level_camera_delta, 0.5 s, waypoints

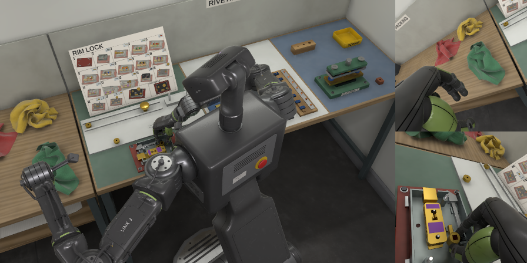R -176 1318 1068, -9 98 -17, -97 -5 25, 7, tips 16 30 124, 16 59 126, 6 45 63, -10 43 56, -22 42 51. L -481 1069 692, 0 100 1, 60 0 -80, 36, tips 15 -21 125, 24 -72 126, 6 -72 126, -10 -40 66, -22 -39 60. Base. Camera 2169, -2 76 65, 100 2 0

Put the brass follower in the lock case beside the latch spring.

R500498500501501499514t499493500i499512499m500500504r500499504l500498504 L500500500500500500501i500500500m500500500r500500500l500500500 B500500500
